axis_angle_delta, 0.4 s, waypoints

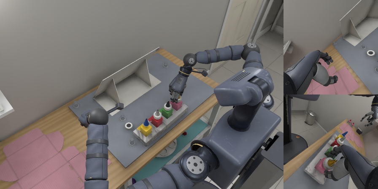R 431 -149 988, 0 0 -100, -19 98 0, 47, tips 15 16 124, 24 77 125, 6 78 125, -10 40 66, -21 39 60. L 493 348 1114, 1 0 -100, -100 10 -1, 48, tips 15 -15 125, 24 -78 126, 6 -78 125, -10 -41 66, -21 -39 59. Base. Camera -85 600 1985, 50 -45 -74, -67 -74 1

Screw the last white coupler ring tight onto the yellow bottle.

right position: 0.0 0.1 0.0; rotation: 0.00 0.01 1.00 36.7; gripper: 4.7; thumb: 0.0 -0.1 0.0; index: 0.0 0.0 0.0; middle: 0.0 0.0 0.0; ring: 0.0 0.0 -0.1; little: 0.0 0.0 0.0
left position: 0.0 0.0 -0.1; gripper: 4.7; thumb: 0.0 0.0 0.0; index: 0.0 0.0 0.0; middle: 0.0 -0.1 0.0; ring: 0.0 0.0 0.0; little: 0.0 0.0 0.0
